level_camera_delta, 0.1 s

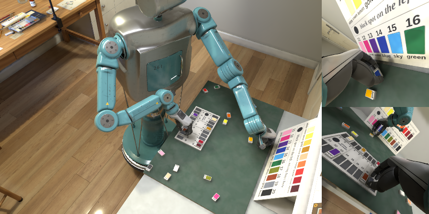R 120 1055 771, 0 100 -1, 85 -1 -52, 16, tips 15 32 124, 21 62 125, 4 64 125. L 505 1075 699, 0 100 0, -93 0 -38, 26, tips 15 -27 124, 21 -68 125, 4 -68 125. Base. Camera 1102, 1 75 66, 100 -1 0

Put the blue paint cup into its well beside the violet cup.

R500509500500500500492t501509498i500493498m500497499 L500492500500500500486t501491498i500506499m500504499 B500500500
